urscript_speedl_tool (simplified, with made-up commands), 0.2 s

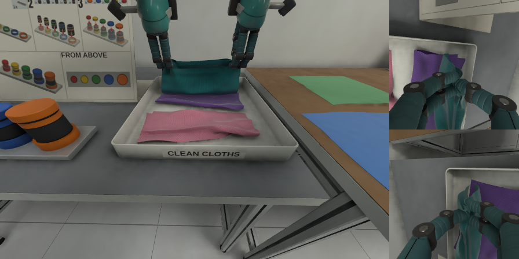R 114 83 415, -2 90 44, 4 44 -90, 0, tips 0 10 140, 12 24 145, -12 23 145. L -77 91 389, -2 90 43, -3 -43 90, 0, tips 0 12 144, 12 -2 145, -12 -1 145. Base. Head 0 40. Camera 196, 0 64 77, 100 0 0

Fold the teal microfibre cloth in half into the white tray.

right: speedl(in_tool([-0.001, 0.022, 0.006, 0.00, 0.04, 0.03]), a=5)
right: rq_move(255)
right: set_thumb([0.000, 0.000, 0.000])
right: set_index([0.000, 0.000, 0.000])
right: set_middle([0.000, 0.000, 0.000])
left: speedl(in_tool([0.001, -0.019, 0.012, 0.00, -0.06, 0.02]), a=5)
left: rq_move(255)
left: set_thumb([0.000, 0.000, 0.000])
left: set_index([0.000, 0.000, 0.000])
left: set_middle([0.000, 0.000, 0.000])
set_base([0.000, 0.000, 0.00])
set_head([0.00, 0.00])
